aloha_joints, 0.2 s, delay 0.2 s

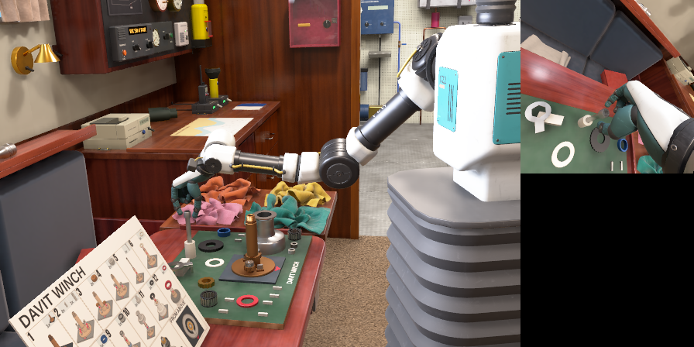R joints 34 22 64 2 -62 25, 595 -472 151, 3 -2 -100, 85 -53 4, 20, tips 15 23 124, 15 71 125, 7 44 74, -9 40 66, -21 39 59. Torso joints 405. Base. Camera 478 971 677, -6 -96 -28, -100 7 -4
[0.590, 0.379, 1.109, 0.038, -1.089, 0.444, 0.21, 0.015, 0.023, 0.124, 0.015, 0.071, 0.125, 0.007, 0.044, 0.074, -0.009, 0.040, 0.066, -0.021, 0.039, 0.059, 0.405, 0.000, 0.000, 0.000]

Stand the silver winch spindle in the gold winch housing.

[0.591, 0.379, 1.109, 0.038, -1.089, 0.444, 0.00, 0.015, 0.035, 0.124, 0.016, 0.056, 0.126, 0.006, 0.044, 0.074, -0.010, 0.040, 0.066, -0.021, 0.039, 0.059, 0.405, 0.000, 0.000, 0.000]
